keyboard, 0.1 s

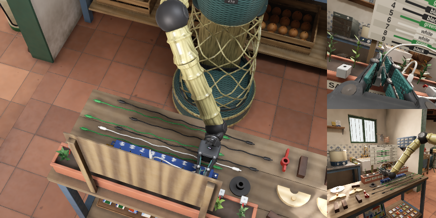R 133 1364 532, -32 -2 -95, -95 0 32, 11. Base. Camera 2308, 0 85 52, 100 0 0

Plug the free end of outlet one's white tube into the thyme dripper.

> z33
